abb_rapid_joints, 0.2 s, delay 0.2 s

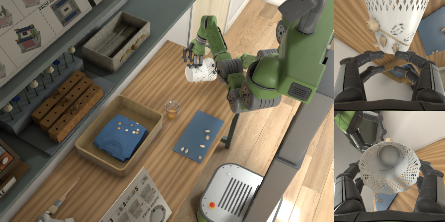R joints 50 -10 54 7 138 -135 58, 437 -246 161, 57 81 14, 63 -32 -71, 112, tips 18 -64 147, 18 64 147, -18 64 147, -18 -62 147. L joints -48 33 44 22 26 -127 52, 516 -157 236, 20 27 -94, -80 60 1, 20, tips 19 18 131, 18 -18 130, -18 -18 131, -18 18 131. Torso joints 824. Base. Camera -22 1138 1606, 28 -55 -78, -87 -49 3
T_ROB_R: MoveAbsJ [49.7,-9.9,53.8,7.0,137.5,-135.1,57.7], vmax, fine, tool0;
T_ROB_R: g_MoveTo 112.0;
T_ROB_R: Set_thumb [18.4,-64.5,147.0];
T_ROB_R: Set_index [18.4,63.6,147.0];
T_ROB_R: Set_middle [-18.4,63.6,146.9];
T_ROB_R: Set_ring [-18.4,-62.3,147.1];
T_ROB_L: MoveAbsJ [-47.6,32.7,44.1,21.7,25.7,-127.3,52.5], vmax, fine, tool0;
T_ROB_L: g_MoveTo 20.0;
T_ROB_L: Set_thumb [18.9,18.0,130.7];
T_ROB_L: Set_index [18.4,-18.1,130.4];
T_ROB_L: Set_middle [-18.4,-17.5,130.7];
T_ROB_L: Set_ring [-18.4,17.8,130.8];
Set_torso [824.0];
Set_base [0.0,0.0,0.0];

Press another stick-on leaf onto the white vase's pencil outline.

T_ROB_R: MoveAbsJ [49.7,-9.8,53.7,6.9,137.8,-135.3,57.8], vmax, fine, tool0;
T_ROB_R: g_MoveTo 97.0;
T_ROB_R: Set_thumb [17.5,-37.4,150.0];
T_ROB_R: Set_index [20.4,23.1,147.9];
T_ROB_R: Set_middle [-16.4,20.6,147.9];
T_ROB_R: Set_ring [-16.4,-25.3,148.1];
T_ROB_L: MoveAbsJ [-47.6,32.7,43.1,22.0,24.9,-126.0,51.8], vmax, fine, tool0;
T_ROB_L: Set_index [18.4,-18.9,130.6];
T_ROB_L: Set_middle [-18.4,-17.8,130.9];
T_ROB_L: Set_ring [-18.4,18.1,130.9];
